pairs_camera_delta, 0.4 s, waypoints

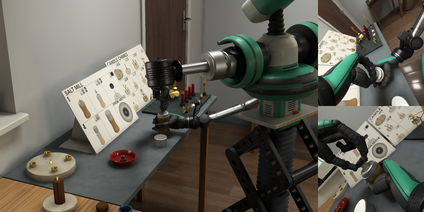R -13 82 2067, -81 31 -50, -59 -34 74, 0, tips 15 35 121, 21 57 123, 5 39 115, -12 50 119, -28 87 109. L 20 6 2058, 0 93 36, -22 35 -91, 19, tips 16 -29 124, 24 -63 125, 6 -63 124, -10 -42 57, -22 -41 52. Base. Camera 899, 0 -93 -37

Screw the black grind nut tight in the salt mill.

R: position x=+0 y=+0 z=+1 rotation rx=+0.1 ry=+0.1 rz=-0.2 thumb thumb_x=+1 thumb_y=+29 thumb_z=-12 index index_x=-1 index_y=-13 index_z=-4 middle middle_x=+0 middle_y=-3 middle_z=-1 ring ring_x=+0 ring_y=-2 ring_z=-1 little little_x=+0 little_y=+0 little_z=+0 | L: position x=+0 y=-1 z=+0 rotation rx=+0.2 ry=+39.8 rz=+15.3 grip=-14 thumb thumb_x=+1 thumb_y=-17 thumb_z=-6 index index_x=-2 index_y=+10 index_z=-3 middle middle_x=+0 middle_y=+6 middle_z=-2 ring ring_x=+1 ring_y=+1 ring_z=+0 little little_x=+1 little_y=+1 little_z=+1 | base forward=+0 left=+0 turn_left=+0.0
